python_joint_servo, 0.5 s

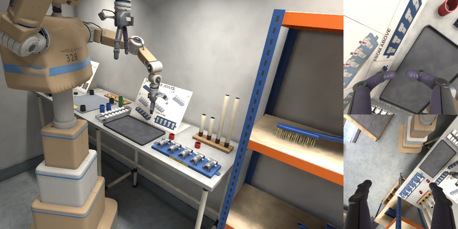R joints 149 12 -121 86 -84 58 61, 364 -188 541, 0 0 -100, 0 100 0, 126, tips 0 -74 146, 0 74 147. L joints 83 25 -120 67 -57 6 -134, 444 293 100, 0 0 -100, 0 -100 0, 19, tips 0 18 130, 0 -17 131. Torso joints 698. Base. Camera 597 -1043 670, -1 92 -39, 99 6 10
right.servo_j([2.603, 0.206, -2.108, 1.507, -1.460, 1.005, 1.068])
right.gripper.move(0.126)
right.move_thumb(0.000, -0.074, 0.146)
right.move_index(0.000, 0.074, 0.147)
left.servo_j([1.447, 0.429, -2.100, 1.173, -0.986, 0.107, -2.334])
left.gripper.move(0.019)
left.move_thumb(0.000, 0.018, 0.130)
left.move_index(0.000, -0.017, 0.131)
torso.move(0.698)
base.move(0.000, 0.000, 0.000)

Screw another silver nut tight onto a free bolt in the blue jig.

right.servo_j([2.604, 0.208, -2.106, 1.511, -1.460, 1.005, 1.071])
left.servo_j([1.451, 0.628, -2.027, 1.440, -1.036, -0.032, -2.045])
left.move_index(0.000, -0.018, 0.131)
